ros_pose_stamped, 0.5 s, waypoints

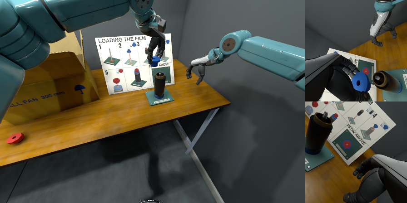R 698 -152 102, 0 0 -100, 84 54 0, 50, tips 15 14 125, 21 79 125, 4 80 126. L 657 53 219, 6 12 -99, -89 46 0, 48, tips 16 -13 124, 22 -76 125, 4 -76 125. Base. Camera 203 10 393, 71 8 -69, 12 -99 0
right_pose: {position: {x: 0.6985, y: -0.1517, z: 0.1022}, orientation: {x: -0.477, y: -0.879, z: -0.001, w: 0.002}}
right_gripper: {position: 0.0504}
right_thumb: {thumb_x: 0.0146, thumb_y: 0.0141, thumb_z: 0.1248}
right_index: {index_x: 0.0209, index_y: 0.0793, index_z: 0.1255}
right_middle: {middle_x: 0.0043, middle_y: 0.0797, middle_z: 0.1255}
left_pose: {position: {x: 0.6575, y: 0.0532, z: 0.2189}, orientation: {x: -0.520, y: 0.852, z: 0.037, w: 0.059}}
left_gripper: {position: 0.0476}
left_thumb: {thumb_x: 0.0163, thumb_y: -0.0130, thumb_z: 0.1244}
left_index: {index_x: 0.0220, index_y: -0.0755, index_z: 0.1250}
left_middle: {middle_x: 0.0038, middle_y: -0.0757, middle_z: 0.1252}
base: {forward: 0.0000, left: 0.0000, turn_left: 0.000}

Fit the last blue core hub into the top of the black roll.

right_pose: {position: {x: 0.6986, y: -0.1516, z: 0.1022}, orientation: {x: -0.477, y: -0.879, z: -0.001, w: 0.002}}
right_gripper: {position: 0.0503}
right_thumb: {thumb_x: 0.0148, thumb_y: 0.0134, thumb_z: 0.1245}
right_index: {index_x: 0.0208, index_y: 0.0797, index_z: 0.1255}
right_middle: {middle_x: 0.0044, middle_y: 0.0798, middle_z: 0.1248}
left_pose: {position: {x: 0.6548, y: 0.0316, z: 0.2122}, orientation: {x: -0.511, y: 0.857, z: 0.034, w: 0.058}}
left_gripper: {position: 0.0332}
left_thumb: {thumb_x: 0.0168, thumb_y: -0.0360, thumb_z: 0.1204}
left_index: {index_x: 0.0211, index_y: -0.0613, index_z: 0.1221}
left_middle: {middle_x: 0.0047, middle_y: -0.0674, middle_z: 0.1232}
base: {forward: 0.0001, left: 0.0000, turn_left: 0.000}
